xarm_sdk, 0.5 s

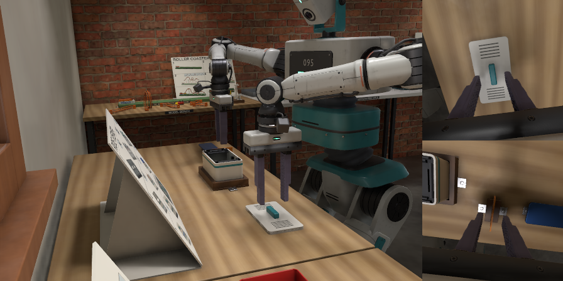R 332 -253 84, 0 0 -100, -18 -98 0, 40. L 452 247 55, 0 0 -100, 98 -18 0, 50. Base. Camera 964 995 416, -42 -88 -23, -90 44 -4
right.set_servo_cartesian([332.3, -253.4, 84.5, -179.9, 0.0, -10.5])
right.set_gripper_position(264)
left.set_servo_cartesian([452.2, 246.7, 55.0, -179.8, 0.0, 79.6])
left.set_gripper_position(333)
base.move(0.0, 0.0, 0.0)

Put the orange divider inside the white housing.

right.set_servo_cartesian([332.0, -252.8, 56.8, -179.9, 0.0, -10.0])
right.set_gripper_position(131)
left.set_servo_cartesian([452.1, 246.5, 54.9, -179.8, 0.0, 79.6])
